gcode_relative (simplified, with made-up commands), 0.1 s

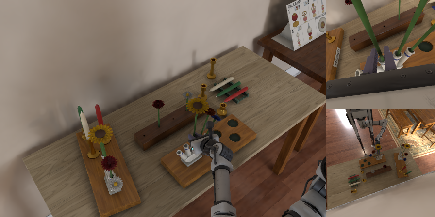R 751 97 187, 84 -19 -51, -23 -97 -2, 16. Base. Camera 166 688 1202, 56 -42 -72, -61 -80 -1

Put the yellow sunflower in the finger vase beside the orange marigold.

G91 G1 X0.0 Y0.0 Z0.0 A0.0 B0.0 C0.0 S22.2
